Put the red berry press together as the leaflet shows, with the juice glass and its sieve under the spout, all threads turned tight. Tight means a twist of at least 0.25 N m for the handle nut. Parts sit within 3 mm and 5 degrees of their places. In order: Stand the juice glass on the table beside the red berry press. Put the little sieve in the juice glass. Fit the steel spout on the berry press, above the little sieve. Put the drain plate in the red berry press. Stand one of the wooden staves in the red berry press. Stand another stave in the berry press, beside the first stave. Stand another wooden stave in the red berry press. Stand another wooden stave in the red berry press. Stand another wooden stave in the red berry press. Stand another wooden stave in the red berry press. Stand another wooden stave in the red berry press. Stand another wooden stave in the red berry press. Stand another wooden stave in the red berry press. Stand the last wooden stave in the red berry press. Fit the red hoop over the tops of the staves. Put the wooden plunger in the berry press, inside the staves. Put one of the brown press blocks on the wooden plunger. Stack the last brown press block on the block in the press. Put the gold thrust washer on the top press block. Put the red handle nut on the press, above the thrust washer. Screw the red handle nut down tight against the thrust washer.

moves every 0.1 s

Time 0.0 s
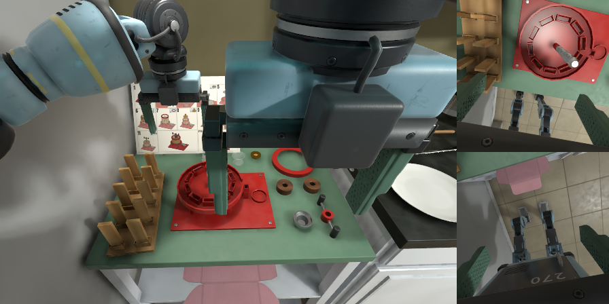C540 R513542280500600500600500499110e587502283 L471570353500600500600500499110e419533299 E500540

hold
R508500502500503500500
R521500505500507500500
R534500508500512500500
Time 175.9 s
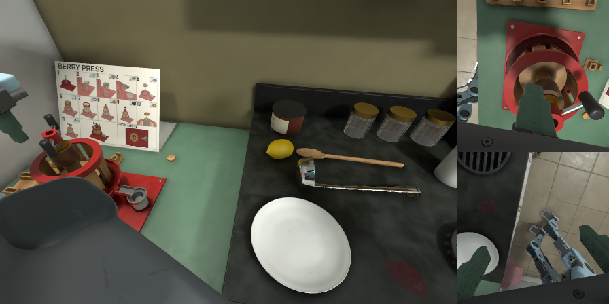C543 R592540245500600500528500404110e625521185 L382578345501600500526500597000e360554276 E533543

L500501544499501501500
L517499539
L529500532
L539501520
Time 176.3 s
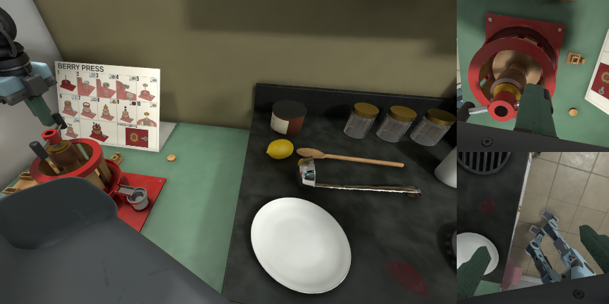C543 R592540245500600500528500404110e625521186 L391578361500600499527501596000e365549292 E533543

L543501509
L542501490501500500500
L536500474
L523499462
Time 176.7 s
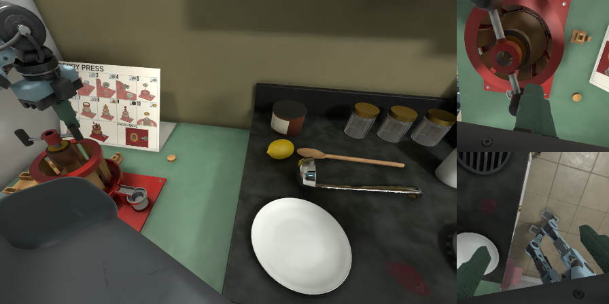C543 R592540245500600500528500404110e625521186 L407578354500600500527500596000e367549295 E533543

L511499457500501499500
L492501457
L476501463e486513463
L464500474e489510464
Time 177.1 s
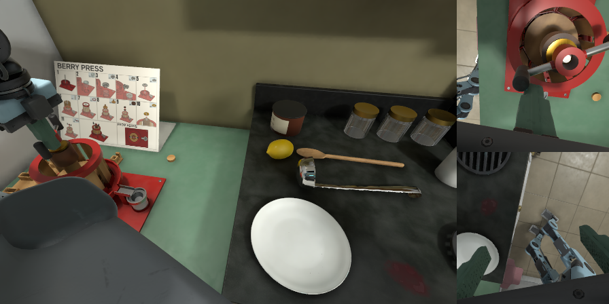C543 R592540245500600500528500404110e625521185 L401579337500600501527500596000e361554281 E533543

L458500487e494507470
L457501505
L460501520
L470501533
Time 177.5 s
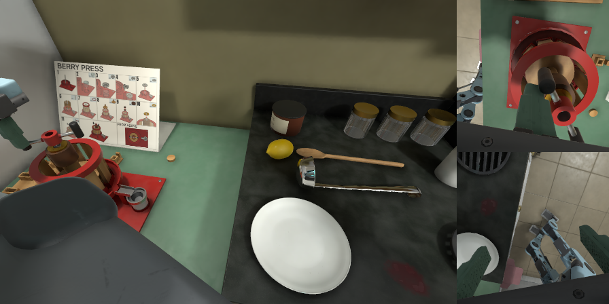C543 R592540244500600500528500404110e625521185 L384578341501600500527500596000e359556274 E533543

L483501540500500501500
L500501544
L517501542
L531501532501501501500
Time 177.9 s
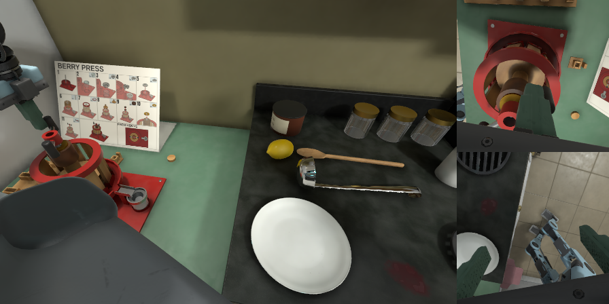C543 R592540244500600500528500404110e625521186 L387579358500600499528501596000e364551288 E533543

L539500520
L543500504
L543501489
L535500473
